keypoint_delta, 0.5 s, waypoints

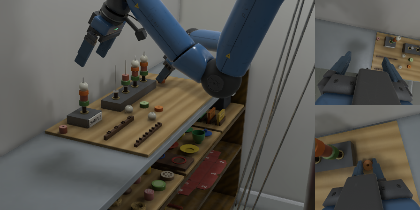R 30 607 1879, -52 82 25, 42 0 91, 30. L -169 343 1241, -46 87 21, 42 0 91, 94. Base. Camera 651, 1 36 93, 100 -2 0

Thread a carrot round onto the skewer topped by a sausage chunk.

R480415452504500508497500493 L500500500 B500500500
